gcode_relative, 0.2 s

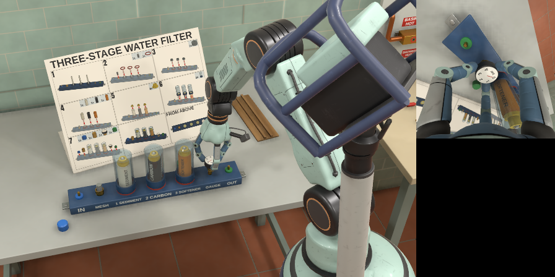R 360 -280 88, 6 11 -99, 56 82 12, 38, tips 0 -25 146, 24 14 146, -24 14 146. Base. Camera -3 930 1266, 23 -72 -65, -95 -30 1

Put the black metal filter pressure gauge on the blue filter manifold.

G91 G1 X4.2 Y-0.7 Z-0.6 A-0.2 B0.1 C-0.3 S22.7
